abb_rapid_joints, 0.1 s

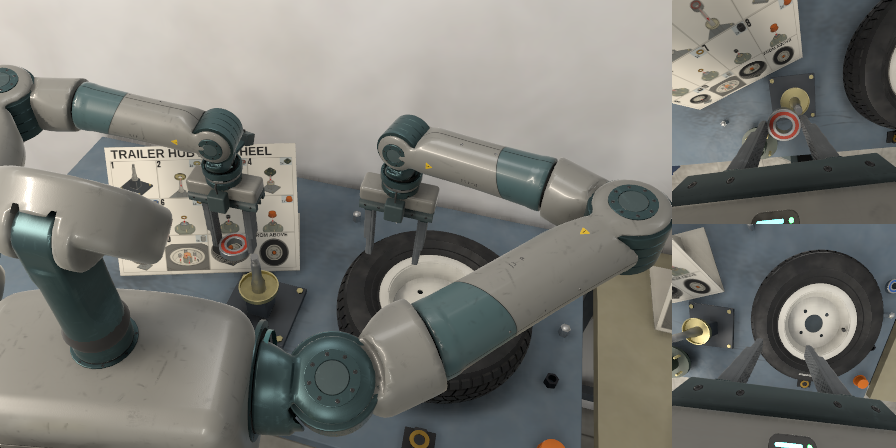R joints 111 62 -108 126 -82 85 -105, 478 -322 248, 0 0 -100, -22 -98 0, 78. L joints 101 15 -97 112 -82 83 -95, 490 -15 232, 0 1 -100, -17 -98 -1, 61. Torso joints 746. Base. Camera -266 -266 1086, 69 5 -72, 8 -100 1
T_ROB_R: MoveAbsJ [111.0,61.9,-107.8,126.1,-81.9,84.9,-104.8], vmax, fine, tool0;
T_ROB_R: g_MoveTo 77.8;
T_ROB_L: MoveAbsJ [100.5,15.2,-97.2,111.9,-82.2,82.6,-94.5], vmax, fine, tool0;
T_ROB_L: g_MoveTo 60.7;
Set_torso [745.5];
Set_base [0.0,0.0,0.0];

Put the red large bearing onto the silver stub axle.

T_ROB_R: MoveAbsJ [110.9,61.8,-107.8,126.2,-81.9,84.8,-104.7], vmax, fine, tool0;
T_ROB_L: MoveAbsJ [99.7,10.8,-97.6,107.5,-83.0,81.7,-94.5], vmax, fine, tool0;
T_ROB_L: g_MoveTo 50.6;
